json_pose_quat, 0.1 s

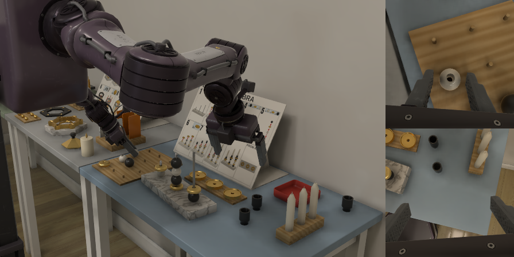R 393 -345 270, 41 13 -90, 29 -96 0, 110. L 515 326 31, 54 -27 -80, -44 -90 0, 44. Base. Camera -353 -1063 709, 60 72 -34, 77 -64 0
{"right": {"position": [0.393, -0.345, 0.270], "rotation": [0.034, -0.965, -0.144, -0.218], "gripper": 0.110}, "left": {"position": [0.515, 0.326, 0.031], "rotation": [0.072, 0.924, -0.214, 0.308], "gripper": 0.044}, "base": [0.000, 0.000, 0.000]}

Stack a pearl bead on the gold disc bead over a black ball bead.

{"right": {"position": [0.392, -0.344, 0.270], "rotation": [0.034, -0.964, -0.144, -0.219]}, "left": {"position": [0.517, 0.325, 0.026], "gripper": 0.023}}
